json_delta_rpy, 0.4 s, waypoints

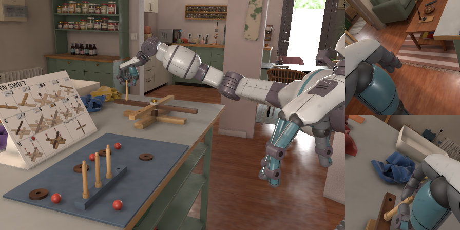R 519 -1043 1006, 5 -7 -100, 57 -82 9, 0, tips 25 44 133, 27 71 135, 9 55 78. L 585 138 1089, 0 0 -100, -100 0 0, 119, tips 21 14 152, 30 -130 154, 6 -130 154. Base. Camera 1025 494 1331, -43 -86 -28, -90 44 3

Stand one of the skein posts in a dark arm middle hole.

{"right": {"position": {"x": 0.0, "y": 0.0, "z": -6.0}, "thumb": {"thumb_x": 0.8, "thumb_y": 5.3, "thumb_z": -2.1}, "index": {"index_x": 0.8, "index_y": -5.0, "index_z": -2.2}, "middle": {"middle_x": 0.0, "middle_y": 0.0, "middle_z": -0.1}}, "left": {"position": {"x": 0.1, "y": 0.0, "z": 0.0}}, "base": {"forward": 0.3, "left": 0.1, "turn_left": 0.0}}
